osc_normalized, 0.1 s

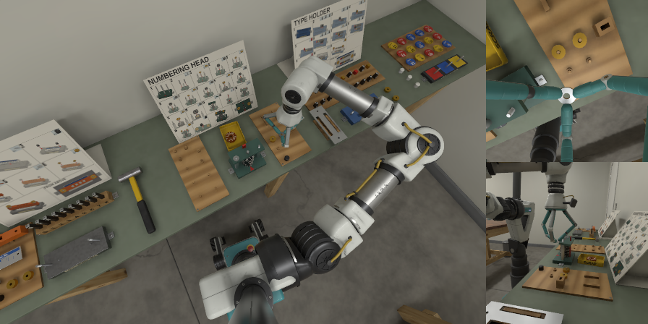R 459 -311 117, 1 0 -100, -77 -64 0, 16, tips 0 -14 167, 13 8 167, -13 7 167. Camera 142 -30 868, 34 -12 -93, -35 -94 0

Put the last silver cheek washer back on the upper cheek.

[-0.007, 0.091, 0.001, 0.001, 0.004, 0.059, 0.98, 0.000, 0.000, 0.000, 0.000, 0.000, 0.000, 0.000, 0.000, 0.000]
